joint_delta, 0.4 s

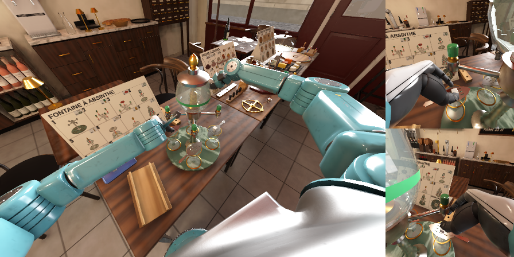R joints 82 55 -77 72 122 -52 -8, 594 -266 199, -19 55 -81, 94 35 2, 12, tips 15 28 124, 15 66 126, 6 44 74. L joints 69 5 -79 93 17 -78 118, 538 -117 153, 19 -55 -81, -94 -35 2, 12, tips 15 -28 124, 15 -65 126, 6 -45 67. Torso joints 280. Base. Camera 149 -36 573, 60 -30 -74, -45 -89 0

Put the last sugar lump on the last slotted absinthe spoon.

R501501500501500500501501t500500500i500500500m500500500 L565552501519640519345503t501502500i500497500m500500506 B500500500
